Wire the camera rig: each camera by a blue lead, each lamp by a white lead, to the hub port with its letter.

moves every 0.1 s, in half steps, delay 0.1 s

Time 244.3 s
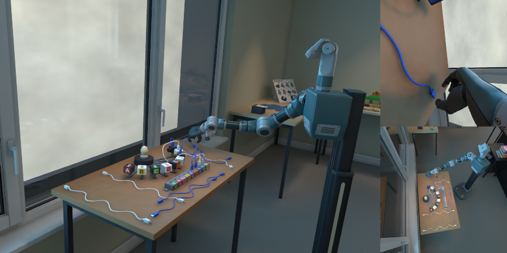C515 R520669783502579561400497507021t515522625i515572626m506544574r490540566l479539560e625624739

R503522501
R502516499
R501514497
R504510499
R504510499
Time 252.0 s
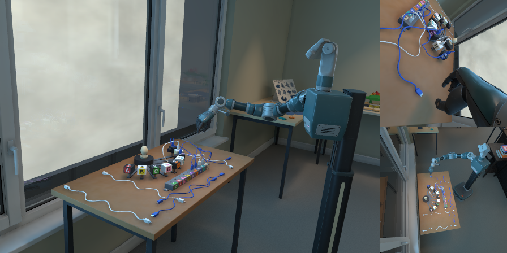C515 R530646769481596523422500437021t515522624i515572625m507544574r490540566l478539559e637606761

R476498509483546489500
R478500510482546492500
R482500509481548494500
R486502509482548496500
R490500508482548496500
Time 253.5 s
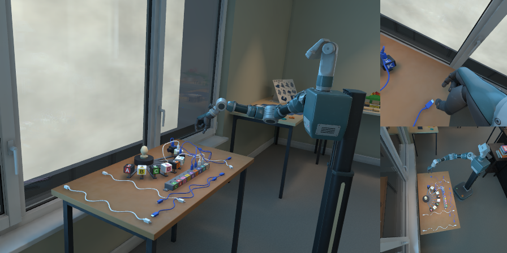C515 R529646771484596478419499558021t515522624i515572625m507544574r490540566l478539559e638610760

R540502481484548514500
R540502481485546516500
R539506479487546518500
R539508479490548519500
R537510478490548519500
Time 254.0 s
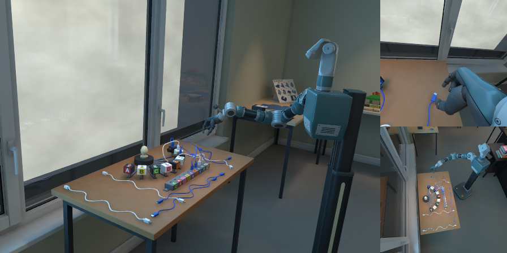C515 R538647767460589478450499587021t515522624i515572625m507544574r490540566l478539559e652616761

R533512479492548520500
R528512483494544519500
R517508489498528511500
hold
hold
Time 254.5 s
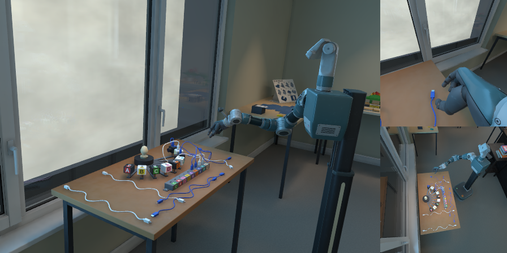C515 R544650764442581490482500598021t515522624i515572625m507544574r490540566l478539559e658627755

R501500497500500500500
hold
R506502493500510504500
R514512491499528513500
R518524485501542519500
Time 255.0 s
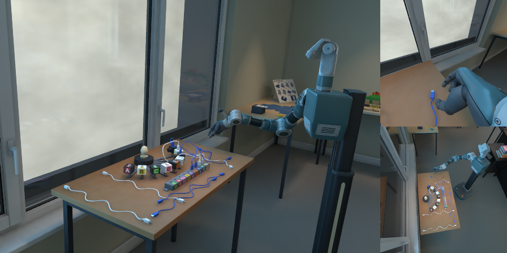C515 R545650763440580493488500599021t515522624i515572625m507544574r490540566l478539559e658628754

R513530484501546521500e490548446
R506534487503544520500e482542445
R500538494504540518500e477536444
R496540495505532513500e475528452
R492540496504520509500e478518465
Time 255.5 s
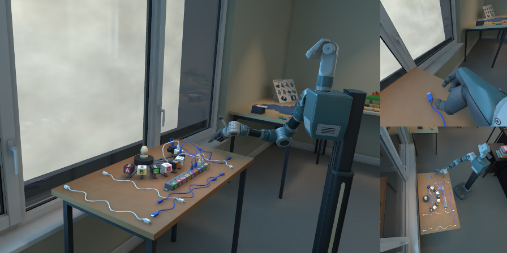C515 R546659762429568519526500597021t515522624i515572625m507544574r490540566l478539559e655639740

R493530498502510506500
R497514499
hold
R502498499
hold
R496500500500506500500
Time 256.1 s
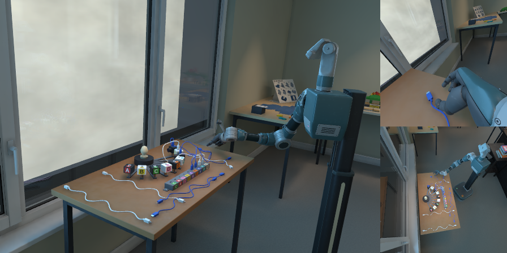C515 R544664763429565525532500595021t515522624i515572625m507544574r490540566l478539559e653642735

R487502499499514498500
R478506498499522496500
R472506500500528496500
R472508500501532497500
R472510500500534496500
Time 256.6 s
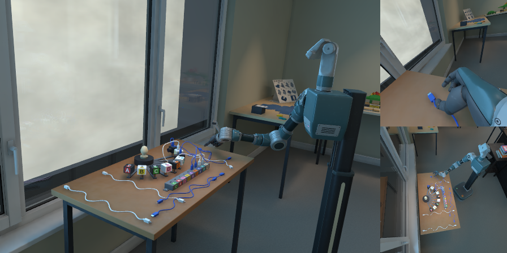C515 R540666763434567534546499589021t515522624i515572625m507544574r490540566l478539559e642642729

R474510499500536496500
R473510497500538496500
R478510498500540496500
R482510496500538496500
R486510497500534496500
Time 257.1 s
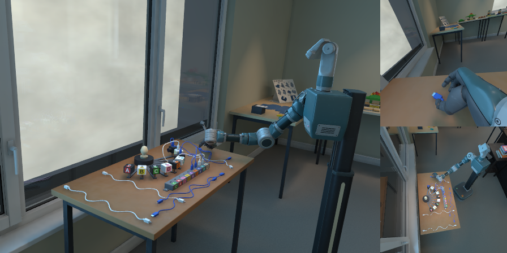C515 R533669765452569554573497569021t515522624i515572625m507544574r490540566l478539559e620634716

R490510497500530496500
R497508497499520496500
R500508496
R506510498500502500500
R506512498
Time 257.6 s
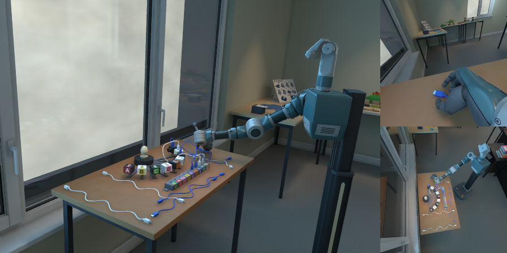C515 R531672765467571563586495551021t515522624i515572625m507544574r490540566l478539559e603620709

R504512499500500500500
R503510497
R506508498
Rt498500501
Rt496500501
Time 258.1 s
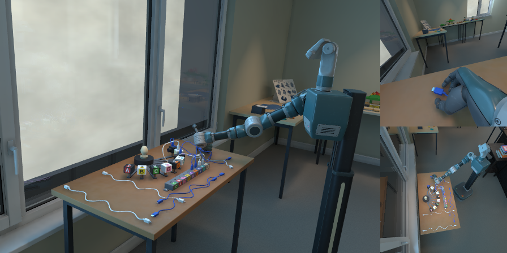C515 R531675765467570563586495551020t518523624i515572625m507544574r490540566l478539559e601617708

Rt495499501
Rt494498500l501500501
Rt496504500i500496500
R507504502
R507506502t497504500i500496500
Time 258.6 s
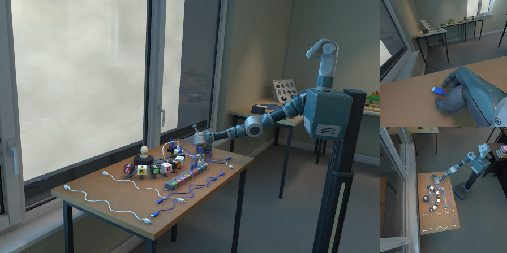C515 R531675765466570563586495551019t518524624i515571625m507544574r490540566l479539560e601617708

R510506503t497505500i500496500
R510508503t496504500i499496500
R510508505t496505500i500496500
Rt496505500i500495500
Rt496505499i500495500
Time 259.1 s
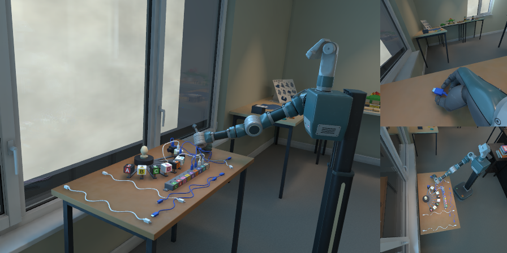C515 R530675765466570563586495551011t519529625i515565625m507544574r490540566l479539560e600616708

Rt496506499i501495500
Rt496506500i501494500
Rt497505498i501494498
R508508499t498516495i502484494m500500498r500500498l500500498
Rt499526490i504474489m500500497r500500497l500500497
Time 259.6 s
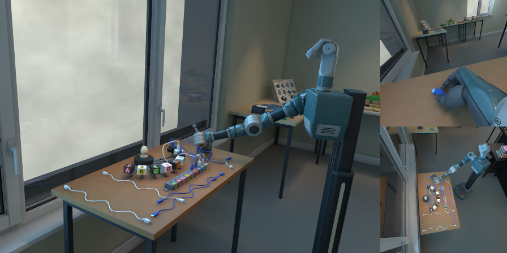C515 R531675766467570563586495551005t519533625i516561626m507544574r490540566l479539560e600616708

Rt499528489i504473488m500500497
Rm500500497r500500497l501500497
R506494500m500500497r500500497
R506470500i503473488m500500497l501501497
R508450499500494500500m500500497r500500497
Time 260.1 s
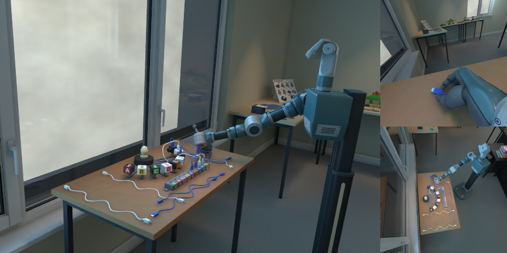C515 R531675766467571563586495551003t519534625i518560626m507544570r490540562l479539556e601617708

R510442498500482500500t500520493i502480492m500500497l500500498
R512444498499472498500t501523491i504477491m500500497r500501497l500500498
R515442499497462499500t501526490i504474489m500500497e574548549
R518442497497452499500t502527489i503473488m500500497r499501498l500501499e583544561
R522444496497446499500m500501498r499501499l500501499
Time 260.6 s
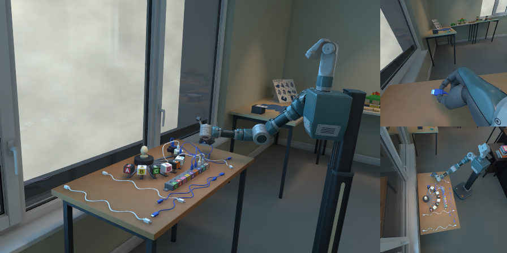C515 R532661765456572554575495566003t515534624i520560626m507544565r491541558l479540553e617631717

R522448492497446499500
R524452489499446496500
R525456486499444496500t503524491i505475490r500501499l500501499
R529458485499444496500t502521493i504479492e576494566
R530462482498446494500t502518494i503481493r500501499e574486566
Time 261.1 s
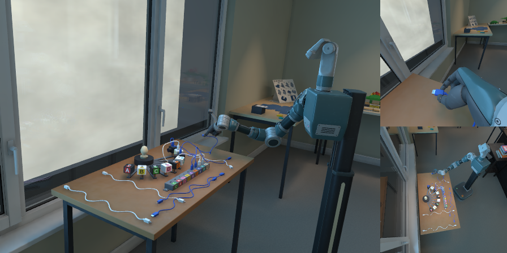C515 R538648762438574526534495594003t515534625i515560626m507545563r490542557l479541551e639638733

R531466480498446494500t503521492i504479491r500501499e570480561
R531468475498446494500t502520493i503480492e569474558
R534470472499446492500t502516494i503484494e567466558
R535472468501446491500t502519493i503481493e564458557
R534476464501446491500t503522492i504479492e562452556
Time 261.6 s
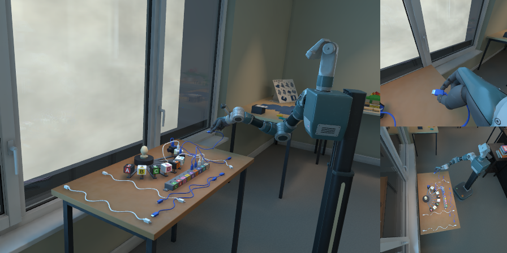C515 R546640755438578494484496599004t515534625i516560626m507545563r490543555l478542551e657632749

R535480461501446491500t503524491i504477491
R535482457503446490500t503526490i505474489
R536482453503446490500t503527489i503473488
R532486449505446492500t504527489
R532490448507446491500
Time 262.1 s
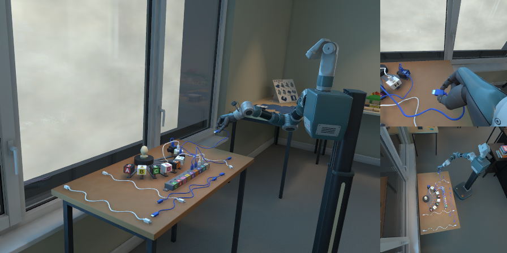C515 R556635744455583469439496579004t514534624i516560626m507545563r490543555l478542551e671619762

R528492445509446490500
R525492442509446490500
R520494439512446491500
R515498437514448491500
R508498435514448493500
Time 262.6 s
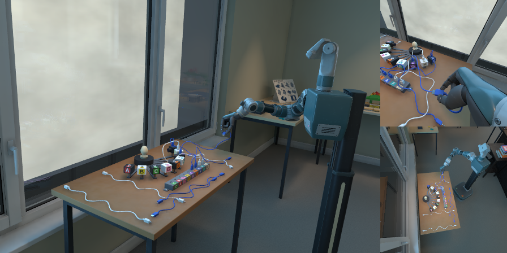C515 R564634729480590460409497541003t514534624i516560626m507545563r490543555l478542551e673606769

R501498434517448494500
R494496432519448495500t504525491i504476490
R485496431520448497500t503517494i503483494
R475498433521450499500t502513496i501487496
R466498432523452500500i500486495
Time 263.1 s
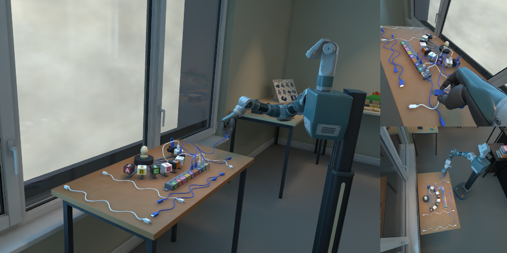C515 R564634713501596472400500494004t514534625i517560626m507545563r490543555l478542551e658608767

R455498431525452504500
R446498430528452507500
R439502429529454510500t502515495i502485495
R432506427528456513500t503518494i503482494
R426512427529458515500t503520493i504480492
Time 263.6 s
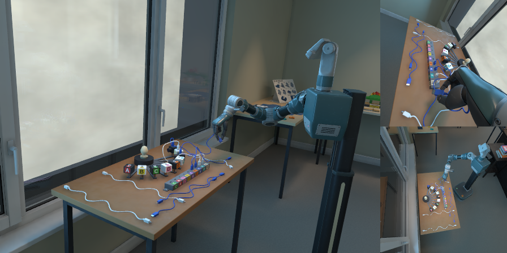C515 R552634696504600497412503453004t515534625i515560626m507545563r490543555l478542551e633613755

R423514424530460519500t503523492i504477491
R421520421531462525500t503525490i504475489
R424526417529464527500t503528489i504473488
R427532414531466531500
R433538412530470534500t503527489
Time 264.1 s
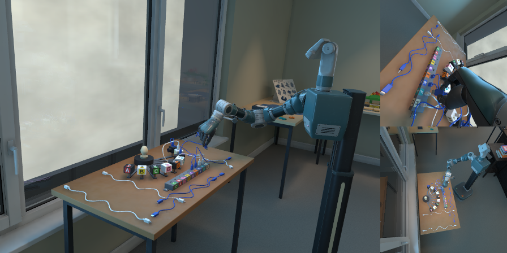C515 R530639677483596523434506425004t515534625i517560626m507545563r490543555l478542551e612613737

R443550415529474538500
R453558421528476541500
R469562441525482538500
R486560463519486533500
R498554484512492521500
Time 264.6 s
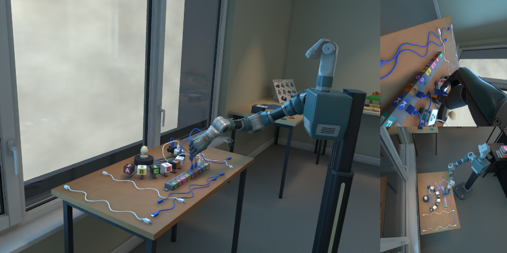C515 R514651657448577538450509414003t515534625i516560626m507545563r490543555l478542551e605617720

R502540495504496511500
R502522499t502521492i503479491
Rt501513496i501486495
hold
hold
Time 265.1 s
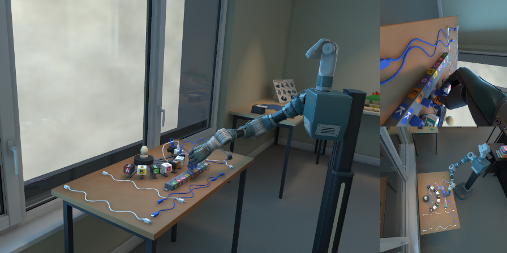C515 R513660655439569540452508412004t515534625i516560626m507545563r490543555l478542551e609622718

hold
hold
hold
R503502497495504504500
R503504497488506509500
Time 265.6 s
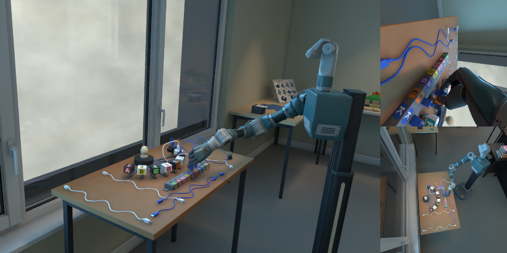C515 R513660655439569539452508412004t515533625i515560626m507545563r490543555l478542551e609622718

R503506497486508509500
R504506499486508509500
R504506494485508510500
R503504497487506511500
R503502497492504507500
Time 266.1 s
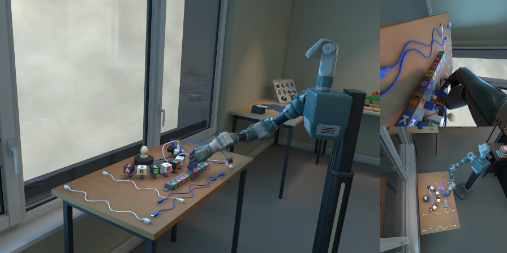C515 R514661655436569535446494416004t515533625i515560626m507545563r490543555l478542551e614628718

hold
R501500497
R501500497
hold
hold
R502498499502492499500
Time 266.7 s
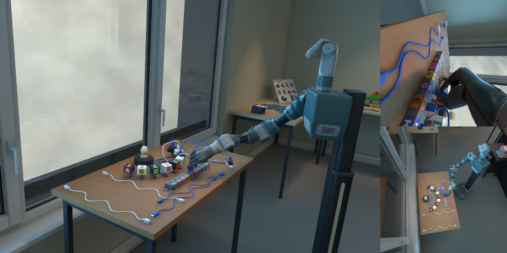C515 R514662655435568534445489417004t515533625i515560626m507545563r490543555l478542551e615630717

R502500499502484499500
R501502502
R500504500500494500500
R499504496
R497502497
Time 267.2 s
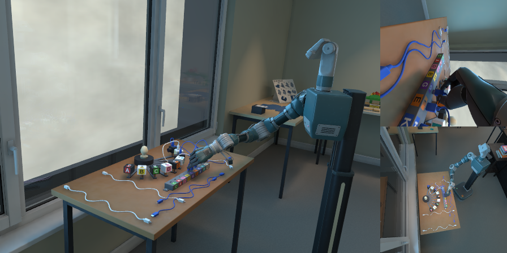C515 R514662655432568529452490413004t515533625i515560626m507545563r490543555l478542551e615628720

R497502499
R496502500
hold
R497502499
R499502498
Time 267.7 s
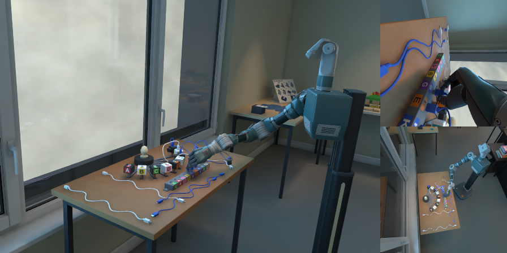C515 R512663655432568529452490413004t514533625i515560626m507545563r490543555l478542551e614628720

R503504497t502515495i502485495
R506504498t503518494i503482494
R506504500t503520493i503480492
Rt504523492i504477491
R503506501t504525490i505475489
